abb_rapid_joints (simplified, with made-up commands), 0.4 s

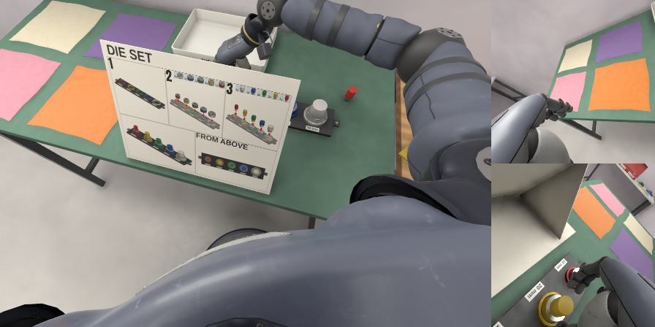R joints 67 44 -73 88 90 -59 -31, 570 -150 88, -1 -5 -100, 37 93 -5, 47, tips 15 16 124, 24 78 125, 6 77 125, -10 40 66, -22 39 59. L joints 32 79 3 113 79 -92 22, 455 435 332, 0 0 -100, -100 0 0, 96, tips 15 12 123, 21 -106 124, 4 -106 125, -13 -107 122, -28 -104 102. Torso joints 736. Base. Head -20 66. Camera 106 -20 574, 38 -14 -91, -34 -94 0
T_ROB_R: MoveAbsJ [67.2,43.6,-73.4,88.4,89.8,-59.1,-30.5], v10, fine, tool0;
T_ROB_R: g_MoveTo 46.6;
T_ROB_R: Set_thumb [15.1,16.0,124.3];
T_ROB_R: Set_index [23.6,77.8,125.4];
T_ROB_R: Set_middle [6.4,77.5,125.1];
T_ROB_R: Set_ring [-9.8,40.1,65.8];
T_ROB_R: Set_little [-21.7,39.5,59.3];
T_ROB_L: MoveAbsJ [32.0,78.8,2.8,113.3,78.8,-92.4,22.2], v10, fine, tool0;
T_ROB_L: g_MoveTo 96.0;
T_ROB_L: Set_thumb [15.0,12.0,123.1];
T_ROB_L: Set_index [21.1,-105.6,124.2];
T_ROB_L: Set_middle [4.0,-106.2,125.3];
T_ROB_L: Set_ring [-12.6,-106.9,121.5];
T_ROB_L: Set_little [-28.2,-104.4,102.2];
Set_torso [736.4];
Set_base [0.0,0.0,0.0];
Set_head [-19.9,65.9];

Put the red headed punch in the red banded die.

T_ROB_R: MoveAbsJ [67.7,51.6,-71.8,91.7,95.0,-60.5,-34.0], v150, fine, tool0;
T_ROB_R: Set_thumb [15.2,15.4,124.3];
T_ROB_R: Set_index [23.6,78.5,125.4];
T_ROB_R: Set_middle [6.3,77.5,125.1];
T_ROB_R: Set_ring [-9.9,40.0,65.8];
T_ROB_R: Set_little [-21.5,39.5,59.3];
T_ROB_L: MoveAbsJ [31.9,78.8,2.8,113.3,78.8,-92.4,22.2], v10, fine, tool0;
